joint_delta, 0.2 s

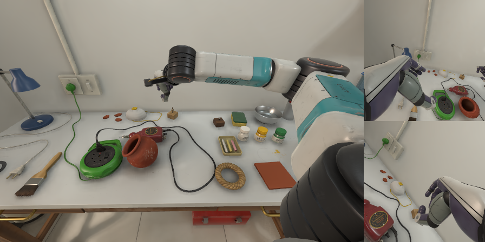R joints 99 80 -85 124 40 -73 71, 556 -378 968, 32 -14 -94, 88 -34 35, 12, tips 17 26 104, 17 70 106, 6 36 86, -9 31 78, -18 32 70. L joints 117 40 -95 73 -47 52 -158, 655 69 1114, -23 -68 -70, -94 34 -2, 72, tips 15 -4 122, 21 -90 123, 4 -91 123, -12 -91 120, -28 -92 103. Torso joints 282. Camera 138 -63 1205, 57 -59 -57, -72 -70 0

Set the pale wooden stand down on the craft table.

R500525507544493537467499t500500500i500500500m500500500r500500499l500500501 L500500500501499499501499t500500500i500500500m500500500r500501500l500500500
